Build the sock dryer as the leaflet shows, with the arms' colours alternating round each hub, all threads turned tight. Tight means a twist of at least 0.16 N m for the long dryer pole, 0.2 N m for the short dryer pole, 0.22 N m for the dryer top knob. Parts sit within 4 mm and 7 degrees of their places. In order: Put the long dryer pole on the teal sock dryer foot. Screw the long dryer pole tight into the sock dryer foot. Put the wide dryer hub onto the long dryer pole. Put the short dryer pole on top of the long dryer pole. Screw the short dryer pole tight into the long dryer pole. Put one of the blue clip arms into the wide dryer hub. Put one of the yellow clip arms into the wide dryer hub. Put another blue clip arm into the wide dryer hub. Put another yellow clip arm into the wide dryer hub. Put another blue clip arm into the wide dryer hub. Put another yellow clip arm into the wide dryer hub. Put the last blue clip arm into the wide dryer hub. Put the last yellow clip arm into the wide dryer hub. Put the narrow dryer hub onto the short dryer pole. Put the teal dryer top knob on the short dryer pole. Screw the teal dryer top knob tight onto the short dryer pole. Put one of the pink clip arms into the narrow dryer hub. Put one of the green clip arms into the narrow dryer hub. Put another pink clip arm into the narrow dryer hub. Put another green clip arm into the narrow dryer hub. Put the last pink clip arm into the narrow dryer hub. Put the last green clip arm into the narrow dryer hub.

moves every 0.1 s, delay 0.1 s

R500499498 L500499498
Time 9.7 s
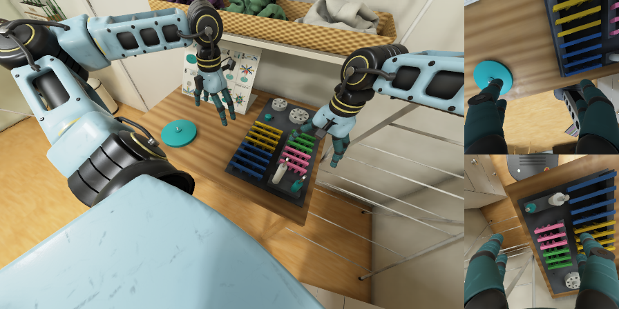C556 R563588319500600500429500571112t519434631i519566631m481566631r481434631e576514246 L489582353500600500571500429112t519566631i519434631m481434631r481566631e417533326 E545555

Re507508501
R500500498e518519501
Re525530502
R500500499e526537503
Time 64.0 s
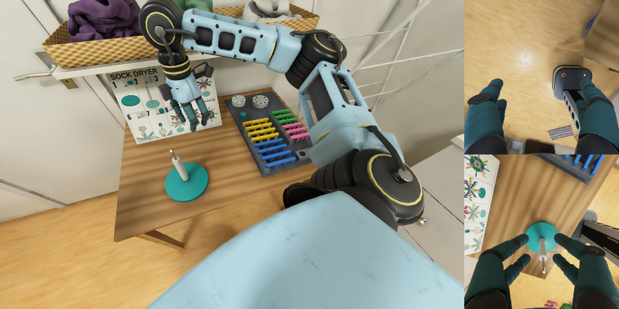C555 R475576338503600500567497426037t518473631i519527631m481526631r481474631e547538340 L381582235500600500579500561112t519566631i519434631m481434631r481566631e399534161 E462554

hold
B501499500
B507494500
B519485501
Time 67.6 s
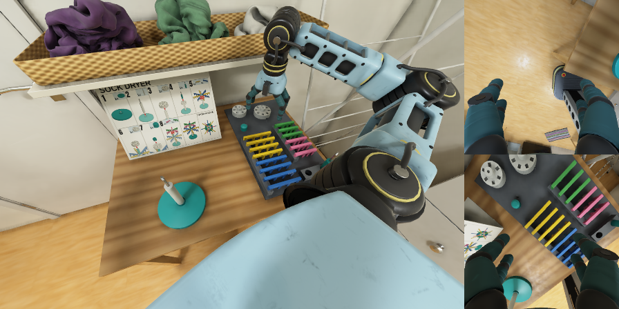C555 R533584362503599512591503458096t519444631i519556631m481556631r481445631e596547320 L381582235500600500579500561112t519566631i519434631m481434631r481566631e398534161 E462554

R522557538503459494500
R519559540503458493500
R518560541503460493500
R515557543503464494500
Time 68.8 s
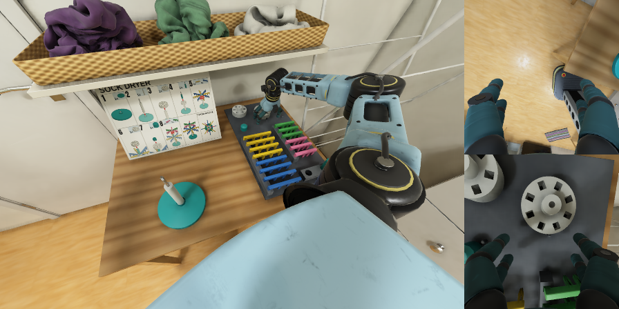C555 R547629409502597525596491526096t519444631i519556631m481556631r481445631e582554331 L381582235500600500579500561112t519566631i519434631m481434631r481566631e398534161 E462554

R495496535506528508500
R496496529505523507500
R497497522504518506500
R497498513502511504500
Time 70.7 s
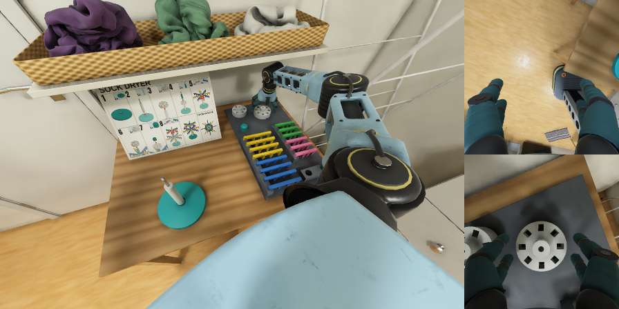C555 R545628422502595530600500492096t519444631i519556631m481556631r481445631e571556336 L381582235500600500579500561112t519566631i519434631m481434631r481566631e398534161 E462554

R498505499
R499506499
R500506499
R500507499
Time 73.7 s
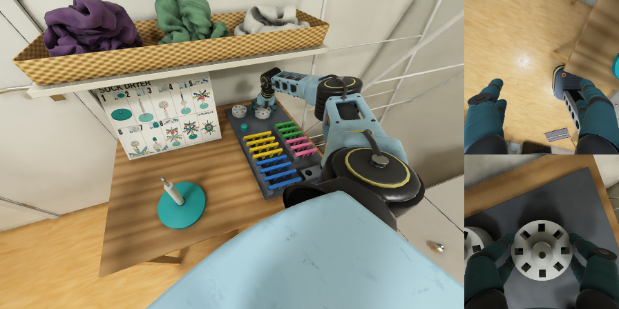C555 R545632421503595531600499493077t519454631i519547632m481548631r481453631e570558336 L381582235500600500579500561112t519566631i519434631m481434631r481566631e398534161 E462554

R499487484500493498500t499517499i500471497m500470497r500529497
R499493474500488497500t499518499i500470497m500469497r500531497
R498497466499485496500
R495497460499484496500
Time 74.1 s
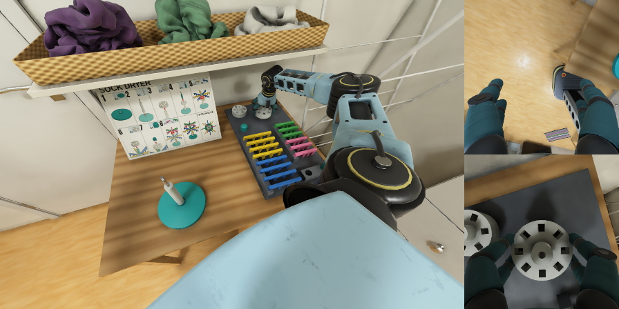C555 R545629416503595531600496502077t519454631i519547632m481547631r481453631e576555334 L381582235500600500579500561112t519566631i519434631m481434631r481566631e398534161 E462554

R491494457499485496500
R484487453500487497500
R477479451499490498500i500471497m500470497r500530497
R471471450499494499500
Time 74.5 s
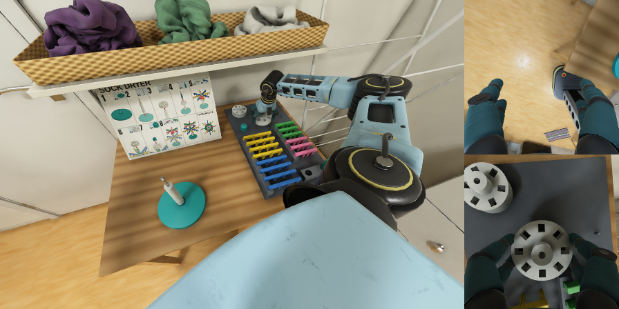C555 R540626400502595532598492520077t519454631i519547632m481548631r481453631e586553328 L381582235500600500579500561112t519566631i519434631m481434631r481566631e398534161 E462554

R468466451
R466464453
R465462455499501501500
R464461456499502501500
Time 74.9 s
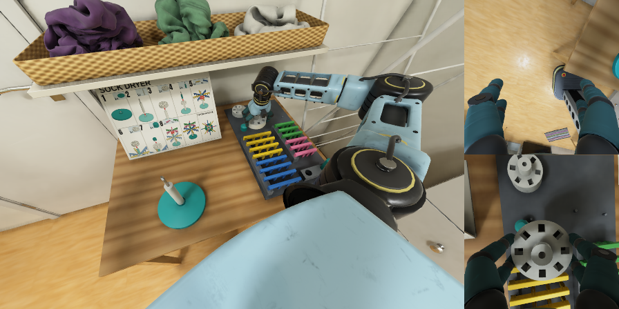C555 R529614384501595531597491523077t519454631i519547632m481548631r481453631e591551324 L381582235500600500579500561112t519566631i519434631m481434631r481566631e398534161 E462554

R464461457499502502500
R463462456499503501500e485491511 Le500499500
R462463456499503502500t499517499m500471497r500529497
R461465455499503501500
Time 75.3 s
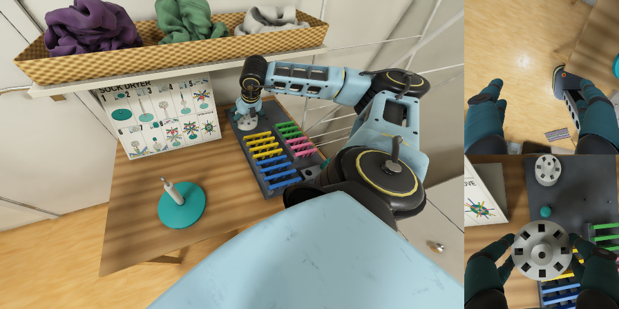C555 R514600367500595531598493520077t519454631i519547632m481548631r481453631e587548327 L381582235500600500579500561112t519566631i519434631m481434631r481566631e398534161 E462554

R461468454500503501500
R461470452500503501500i501472498
R460472451499503502500
R460475450499503502500t500516500i501473498m501472498r501528498e455484518
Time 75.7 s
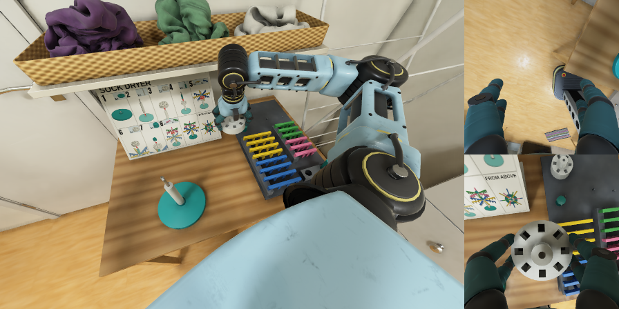C555 R500589350500595532599494516077t519454631i519547632m481548631r481453631e576545334 L381583235500600500579500561112t519566631i519434631m481434631r481566631e398534161 E462554

R459477449499504502500e449481516
R459480448
R459482448499503501500
R459485447499503502500e440479504
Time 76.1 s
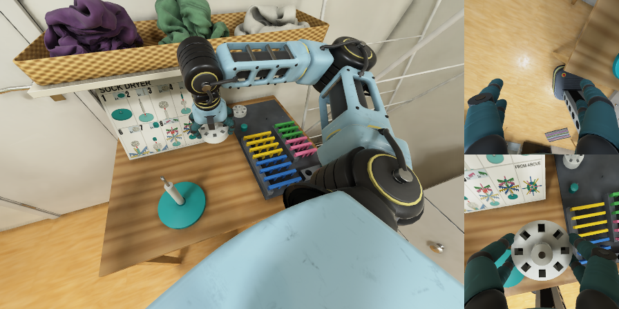C555 R485581333500595532599496512077t519454631i519547632m481547631r481453631e557538339 L381582235500600500579500561112t519566631i519434631m481434631r481566631e399534161 E462554

R459488446499503502500t499517500i501472498m501471498r501529497e439473497
R459489445499503502500e439468490
R459491446499503502500e439468483
R460492448499503502500t499518499i501471497m501470497r501530497e442475480
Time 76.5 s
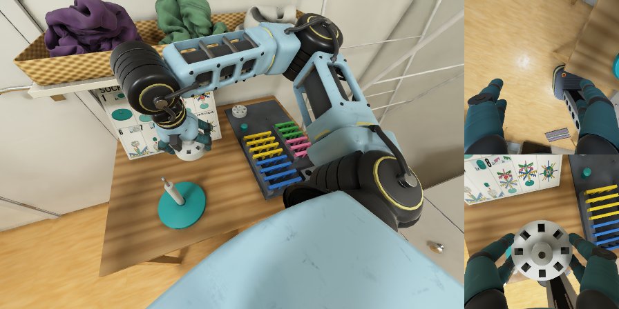C555 R472578316499595531600498509077t519454631i519547632m481547631r481453631e541531338 L381583235500600500579500561112t519566631i519434631m481434631r481566631e399534161 E462554

R463494452499503502500
R470497460
R478501469
R488508482
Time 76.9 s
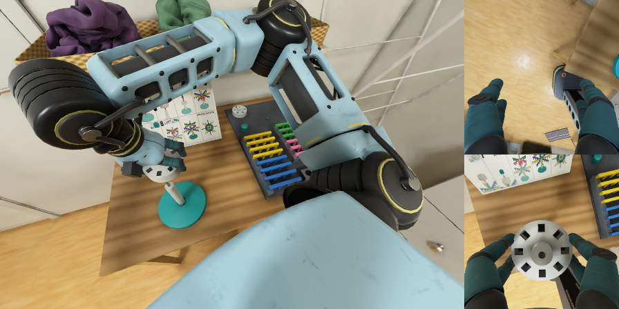C555 R460576301500595531600499506077t519454631i519547632m481547631r481453631e522524332 L381583235500600500579500561112t519566631i519434631m481434631r481566631e399534161 E462554

R495514491
R500512498500500501500t499517500i501472498m501471498r501529497
hold
hold
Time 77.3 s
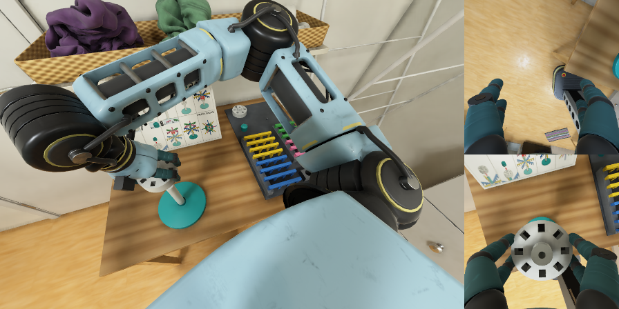C555 R457580298499595531600499506077t519454631i519547632m481547631r481453631e517525330 L381583235500600500579500561112t519566631i519434631m481434631r481566631e399534161 E462554

R501500499t499518499i501471497m501470497r501530497
hold
Ri501470497m501469497r501531496
hold
Ri501471497m501470497r501530497
hold
Ri501472497m501471497r501529497
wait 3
R502499500t500517500i501473498m501471498r501528498
R503499501
hold
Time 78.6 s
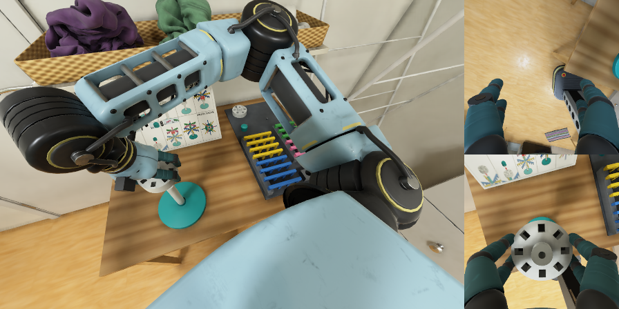C555 R457581298499595531600499506077t519454631i519547631m481547631r481453631e517526330 L381583235500600500579500561112t519566631i519434631m481434631r481566631e399534161 E462554

R502500500i501472498m501471498r501529497
Rt499518499i501471497m501470497r501530496
Ri501470497m501469497r501531496
hold
R502499500499501500500i501471497m501470497r501530497
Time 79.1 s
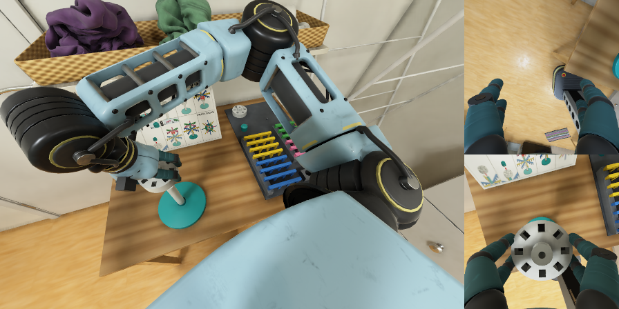C555 R458581298499595531600499506077t519454631i519547631m481547631r481454631e517526330 L381583235500600500579500561112t519566631i519434631m481434631r481566631e399534161 E462554

R502500501498501500500i501471497m501470497r501529497
R502502501i501472497m501471497r501529497
R502504500498500500500t499517500i501472498m501471498r501528498
R501505500i501472498m501471498r501528498
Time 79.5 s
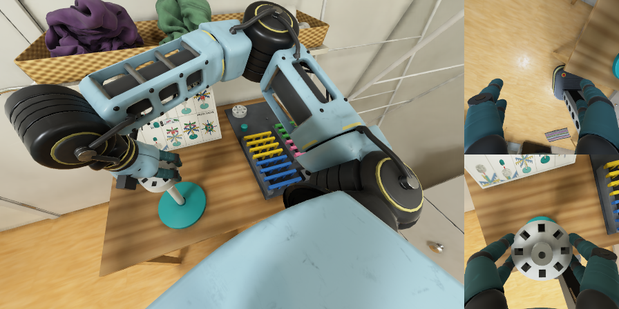C555 R458582298499596529600499505077t519454631i519547631m481547631r481453631e518526330 L381583235500600500579500561112t519566631i519434631m481434631r481566631e399534161 E462554

R501505499i501472498m501471498r501528498
R501506500t499518499i501471497m501470497r501530497
R502506499t499519499i501470497m501469497r501531496
R502506500i501470497m501469497r501531496
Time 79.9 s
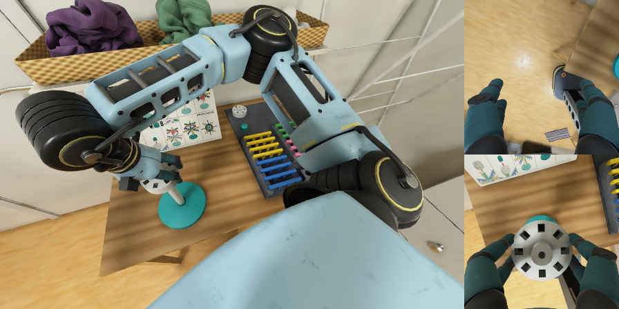C555 R458584298499596528600499505077t519454631i519547632m481547631r481453631e517527331 L381583235500600500579500561112t519566631i519434631m481434631r481566631e399534161 E462554

R501505500i501470497m501469497r501531496
R501505500i501470497m501469497r501530497
R501506500t499518499i501471497m501470497r501530497
R502506500i501471497m501470497r501529497
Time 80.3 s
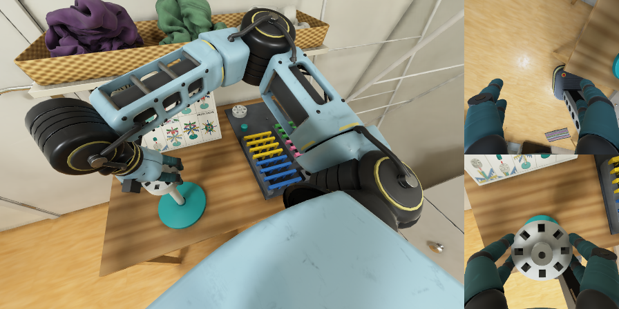C555 R458586298499596529600499505077t519454631i519547632m481547631r481453631e517528331 L381583235500600500579500561112t519566631i519434631m481434631r481566631e399534161 E462554

R502506499i501471497m501470497r501529497
R502505499i501472497m501471497r501529497
R501506499i501472497m501471497r501529497
R501506500t499517500i501472498m501471498r501528497
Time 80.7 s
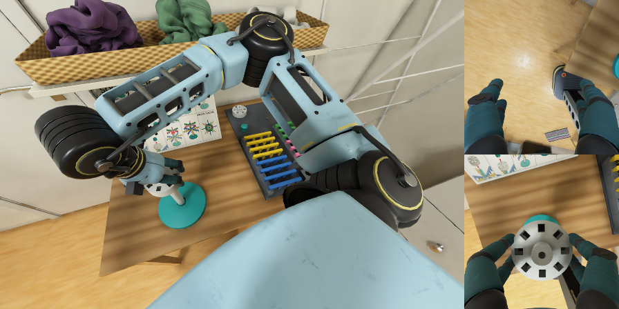C555 R458588298499596529600499505077t519454631i519547631m481548631r481453631e517529331 L381583235500600500579500561112t519566631i519434631m481434631r481566631e399534161 E462554

R501506500i501472498m501471498r501528497
R502505500i501472498m501471498r501528498
R502505500t499518499i501471497m501470497r501529497
R502506500t499519499i501470497m501469497r501530497
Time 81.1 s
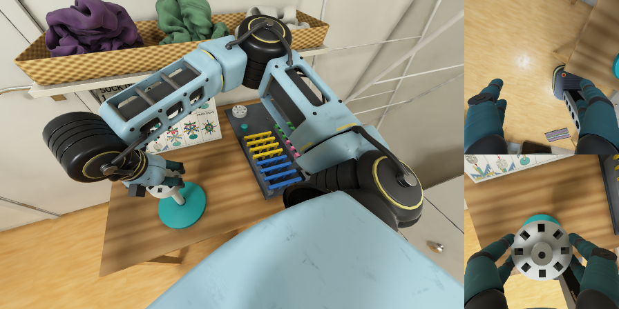C555 R458591298499596529600499505077t519454631i519547631m481547631r481453631e517530331 L381583235500600500579500561112t519566631i519434631m481434631r481566631e399534161 E462554

R501506500i501470497m501469497r501531496
R501506500i501470497m501469497r501530496
R501505499i501471497m501470497r501530497
R502505499t499518499i501471497m501470497r501529497
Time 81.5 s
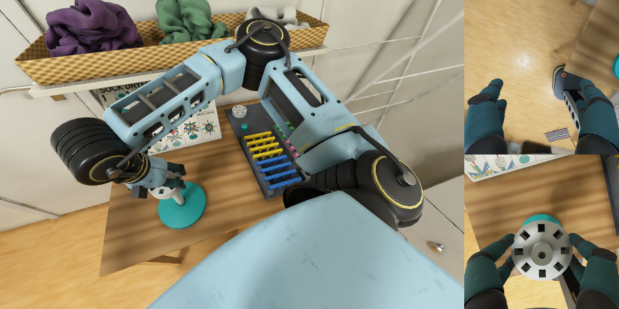C555 R458593298499596529600499505077t519454631i519547631m481548631r481454631e516531331 L381583235500600500579500561112t519566631i519434631m481434631r481566631e399534161 E462554

R502506500i501471497m501470497r501529497
R501506500i501472497m501471497r501529497
R501506500i501472497m501471497r501529497
R501504500t500517500i501472498m501471498r501528498
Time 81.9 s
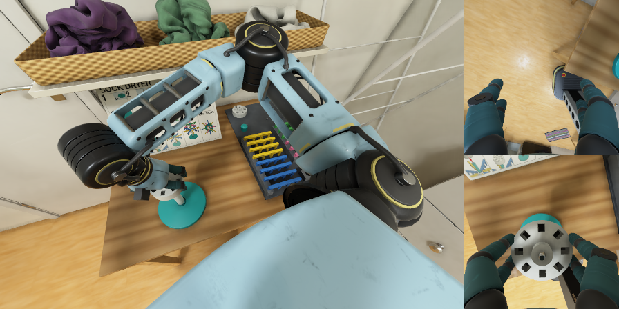C555 R458595298499596529600499505077t519454631i519547631m481548631r481454631e516532332 L381583235500600500579500561112t519566631i519434631m481434631r481566631e399534161 E462554

Ri501472498m501471498r501528498
Ri501472498m501471498r501528498
Ri501471498m501471498r501529497
Rt499519499i501470497m501470497r501530496
Ri501470497m501469497r501531496
Rt499509500i501485500m501484500r501516500
Rt500499500i500499500m500499500r500499500
Rt500498500i500502500m500502500r500498500
Rt500496500i500504500m500504500r500496500
Rt500494500i500506500m500507500r500494500
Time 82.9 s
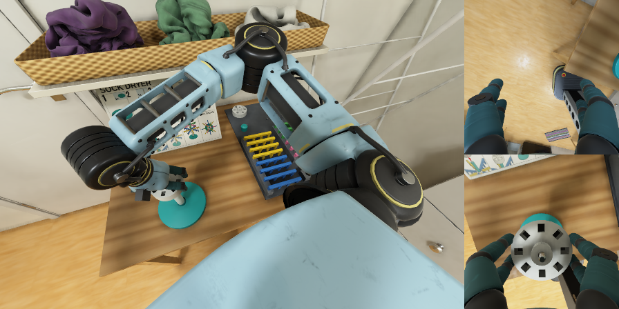C555 R458596298499596529600499505082t519451631i519549631m481549631r481451631e516533332 L381583235500600500579500561112t519566631i519434631m481434631r481566631e399534161 E462554

Rt500494500i500506500r500494500
R501499500i500503500m500503500r500496500
R501498500t500499500r500499500
R501493500
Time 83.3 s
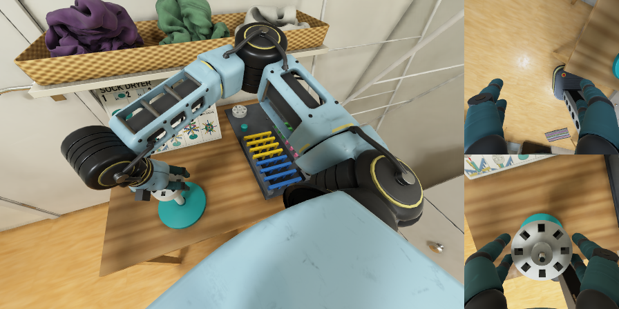C555 R458596298499596529600499505093t519445631i519554631m481555631r481445631e516533332 L381583235500600500579500561112t519566631i519434631m481434631r481566631e399534161 E462554

R502483499
R503475500
R505469501
R511469503
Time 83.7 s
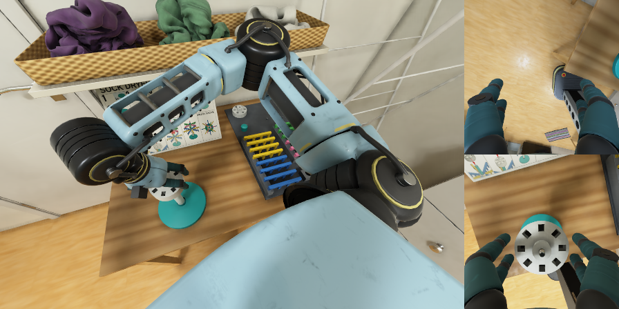C555 R458591298499596529600500505093t519445631i519554631m481555631r481446631e517531331 L381583235500600500579500561112t519566631i519434631m481434631r481566631e399534161 E462554

R519471507
R530476510
R539481513
R547487515
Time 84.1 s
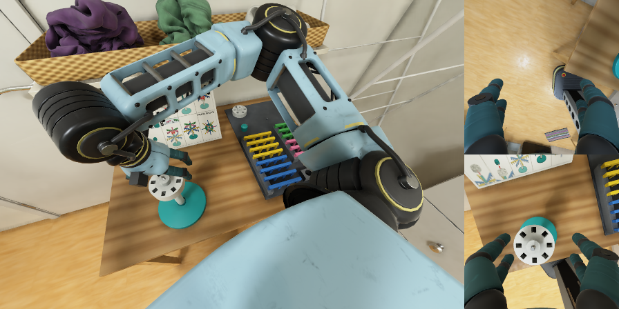C555 R463581300499596529600500505093t519445631i519554631m481555631r481446631e523527333 L381583235500600500579500561112t519566631i519434631m481434631r481566631e399534161 E462554

R551492517
R550498516e552503509
R543502515
R531503510
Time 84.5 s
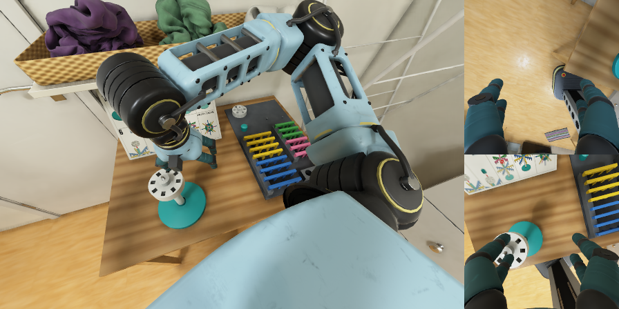C555 R482577306498596529600501505093t519445631i519554631m481555631r481446631e545527338 L381583235500600500579500561112t519566631i519434631m481434631r481566631e399534161 E462554

R517502506
hold
hold
hold
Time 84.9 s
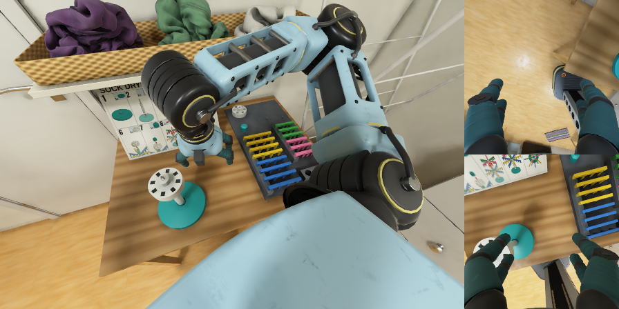C555 R487578308499596529600500505093t519445631i519554631m481555631r481446631e549528338 L381583235500600500579500561112t519566631i519434631m481434631r481566631e398534161 E462554

hold
B498504500
B493514500
B487529500
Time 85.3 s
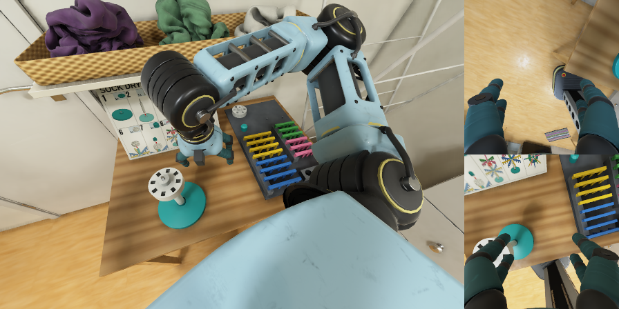C555 R487578308499596528600500505093t519445631i519554631m481555631r481446631e549528337 L381583235500600500579500561112t519566631i519434631m481434631r481566631e398534161 E462554

B481541500
R497498493 B478548501
B478548501
B481541500
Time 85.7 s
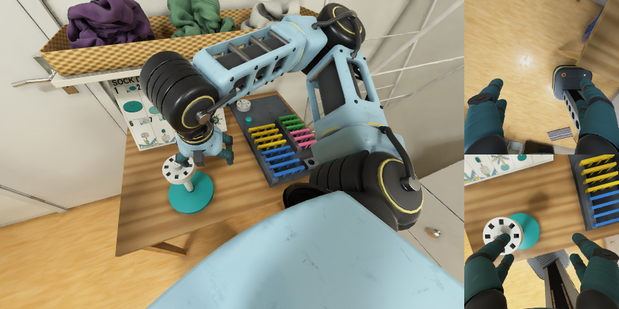C555 R487578308499596529600500505093t519445631i519554631m481555631r481446631e549528338 L381583235500600500579500561112t519566631i519434631m481434631r481566631e399533161 E462554

B486529500
B493514500
hold
hold
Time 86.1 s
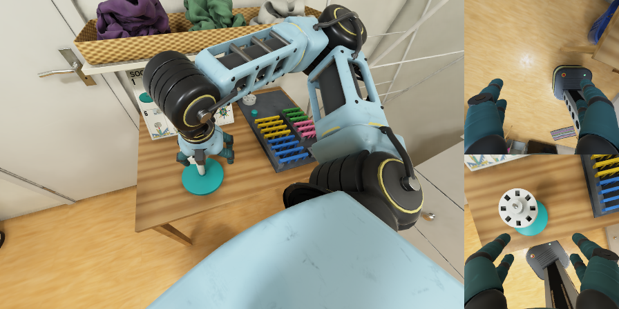C554 R488578309499596529600499505093t519445631i519554631m481555631r481446631e551529340 L382583236500600500579500561112t519566631i519434631m481434631r481566631e399534163 E462554

hold
hold
hold
hold
